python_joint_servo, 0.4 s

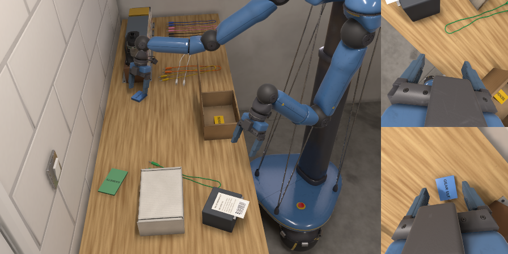R joints 30 47 50 17 -85 -56, 680 -485 919, 32 16 -93, 44 -90 0, 79. L joints -8 9 125 -8 -107 12, 528 181 994, 46 6 -88, 14 -99 0, 88. Torso joints 685. Base. Camera 1187 1032 2056, -34 -66 -67, -87 50 -5
right.servo_j([0.524, 0.819, 0.865, 0.304, -1.480, -0.978])
right.gripper.move(0.079)
left.servo_j([-0.140, 0.159, 2.184, -0.135, -1.869, 0.209])
left.gripper.move(0.088)
torso.move(0.685)
base.move(0.000, 0.000, 0.000)

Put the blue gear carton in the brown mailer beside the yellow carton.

right.servo_j([0.527, 0.848, 0.687, 0.317, -1.349, -1.056])
right.gripper.move(0.074)
